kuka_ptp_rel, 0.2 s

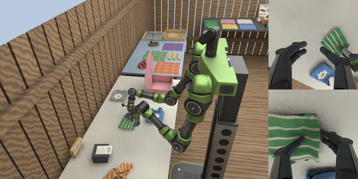R joints 6 23 73 41 -94 86, 623 -207 18, 9 1 -100, 0 -100 -1, 45, tips 0 -31 145, 12 30 146, -12 31 146. L joints -24 7 118 13 -77 153, 525 11 162, 21 0 -98, 62 -77 14, 36, tips 0 27 145, 12 -26 146, -12 -26 146. Torso joints 635. Base. Camera 152 1161 1299, 24 -79 -56, -97 -24 -7

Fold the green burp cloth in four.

R: PTP_REL {A1 0.01, A2 -0.06, A3 0.12, A4 0.01, A5 -0.04, A6 0.02}
R: GRIP(13.0)
R: SET_thumb({thumb_x 0.0, thumb_y 16.2, thumb_z -5.2})
R: SET_index({index_x 0.0, index_y -12.7, index_z -3.2})
R: SET_middle({middle_x 0.0, middle_y -12.1, middle_z -3.2})
L: PTP_REL {A1 -0.03, A2 -0.03, A3 0.07, A4 -0.03, A5 -0.02, A6 0.02}
L: GRIP(36.3)
